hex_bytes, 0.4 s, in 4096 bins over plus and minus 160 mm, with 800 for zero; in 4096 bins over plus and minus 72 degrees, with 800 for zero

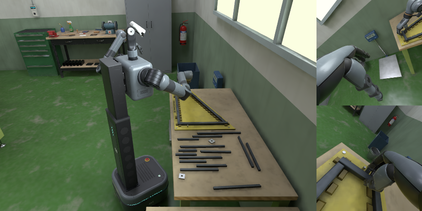R 216 873 1766, -1 100 3, 2 -3 100, 13, tips 16 33 123, 25 63 124, 6 63 124, -14 42 56. L -235 564 1932, 5 100 2, -93 6 -36, 96, tips 17 13 122, 29 -106 123, 6 -107 125, -18 -107 121. Base. Camera 909, -2 51 86, 100 4 0

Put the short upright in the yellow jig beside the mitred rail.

7EA7F4803800800800FFF800800800800800800800800800800800800800800800800800800000800800800800800800800800800800800800800800800
